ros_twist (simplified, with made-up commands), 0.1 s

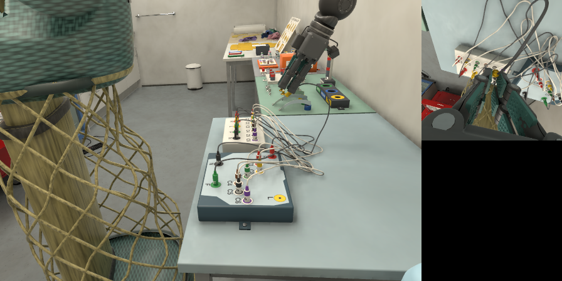R 617 -129 201, -43 17 -89, -28 -96 -4, 11. Base. Camera 290 -896 424, 10 90 -43, 99 -15 -7

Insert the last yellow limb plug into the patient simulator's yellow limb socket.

twist: {linear: {x: -0.110, y: -0.204, z: -0.006}, angular: {x: -0.12, y: -0.48, z: -0.01}}
gripper: {position: 0.000}
cmd_vel: {linear: {x: 0.000, y: 0.000}, angular: {z: 0.00}}
